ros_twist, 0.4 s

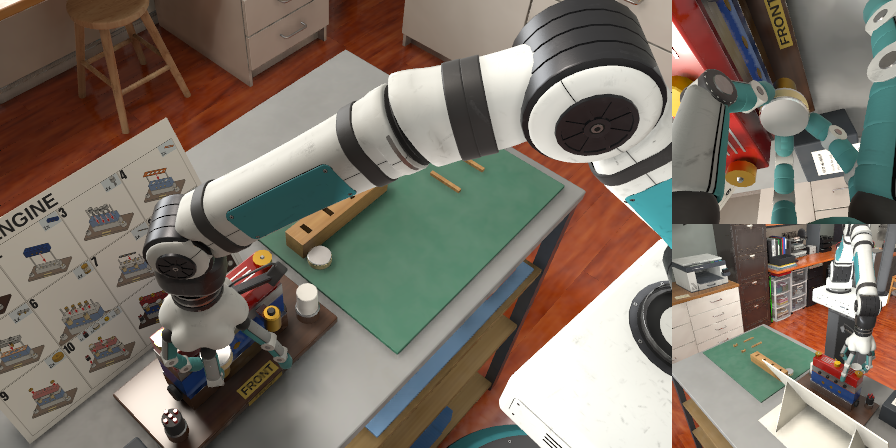R 456 434 160, 0 0 -100, -42 91 0, 36, tips 0 -26 146, 89 -29 145, 16 22 146, -15 21 147, -89 -29 145. Base. Camera 43 588 951, 47 -41 -78, -65 -76 1

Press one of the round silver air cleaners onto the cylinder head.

twist: {linear: {x: 0.000, y: 0.000, z: -0.014}, angular: {x: 0.00, y: 0.00, z: 0.00}}
gripper: {position: 0.022}
thumb: {thumb_x: 0.000, thumb_y: -0.016, thumb_z: 0.008}
index: {index_x: 0.000, index_y: 0.000, index_z: 0.000}
middle: {middle_x: 0.007, middle_y: 0.010, middle_z: 0.006}
ring: {ring_x: -0.008, ring_y: 0.010, ring_z: 0.006}
little: {little_x: 0.000, little_y: 0.000, little_z: 0.000}
cmd_vel: {linear: {x: 0.000, y: 0.000}, angular: {z: 0.000}}
